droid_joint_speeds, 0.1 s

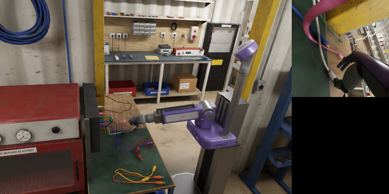R joints 14 77 36 -55 -64 46, 556 -282 47, -32 -42 -85, 64 -76 13, 31, tips 14 25 122, 24 71 123, 6 71 123, -8 31 79, -18 32 71. Torso joints 703. Base. Camera 988 1286 1157, -28 -85 -45, -96 28 8

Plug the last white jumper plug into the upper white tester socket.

[0.02, -0.13, 0.004, -0.07, 0.11, 0.14, 0.66, 0.000, 0.000, 0.000, 0.000, 0.000, 0.000, 0.000, 0.000, 0.000, 0.000, 0.000, 0.000, 0.000, 0.000, 0.000, 0.000, 0.000, 0.000, 0.00]
